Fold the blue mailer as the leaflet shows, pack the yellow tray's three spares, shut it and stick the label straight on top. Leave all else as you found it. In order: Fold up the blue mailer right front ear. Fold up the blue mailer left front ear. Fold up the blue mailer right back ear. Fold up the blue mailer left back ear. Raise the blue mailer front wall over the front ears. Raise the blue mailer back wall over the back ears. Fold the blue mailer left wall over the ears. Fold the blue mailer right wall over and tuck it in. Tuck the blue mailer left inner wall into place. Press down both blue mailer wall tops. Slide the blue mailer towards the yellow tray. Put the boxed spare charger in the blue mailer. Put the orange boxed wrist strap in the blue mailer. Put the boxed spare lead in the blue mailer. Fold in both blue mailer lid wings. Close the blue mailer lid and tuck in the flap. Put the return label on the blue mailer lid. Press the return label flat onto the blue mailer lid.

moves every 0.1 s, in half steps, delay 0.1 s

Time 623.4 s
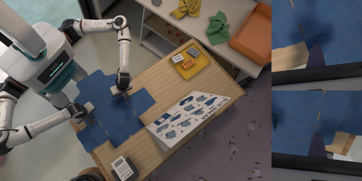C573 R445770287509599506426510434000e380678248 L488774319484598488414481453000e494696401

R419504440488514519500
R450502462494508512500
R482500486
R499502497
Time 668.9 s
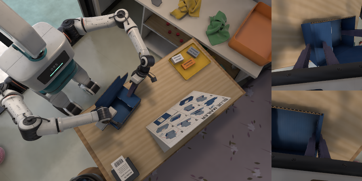C573 R475772279501600499439500420008e404686262 L507759322467584457449446433040e495701416

L502530501533500476497
L503534504531500475500
L507536508530500477500
L510538512529500479500
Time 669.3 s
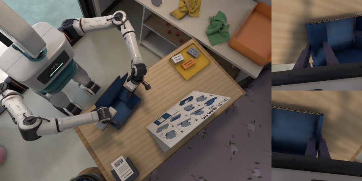C573 R475772279501600499439500420008e404686262 L507764321485597480441475423041e493693406

L513532514526500480500
L513526514522500484500
L511514510512500490500
L506508505
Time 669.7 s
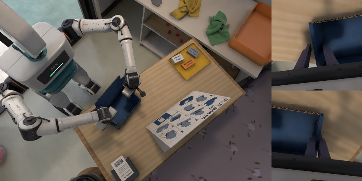C573 R475772279501600499439500420008e404686262 L508770323498600498439497421038e491690396

hold
hold
L506506505503500499471
hold
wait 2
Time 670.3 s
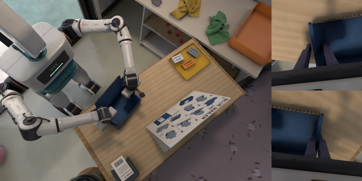C573 R475772279501600499439500421008e405686262 L508770323500600499439499421038e491690396

hold
hold
hold
L504510502
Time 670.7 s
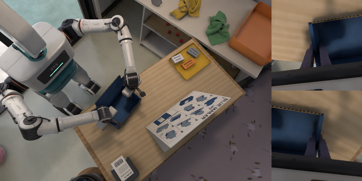C573 R475772280501600499439500421008e405686262 L509770324499600498439498421016e491690397

L504512502
L504516502
L502520501503500499500
L502524501
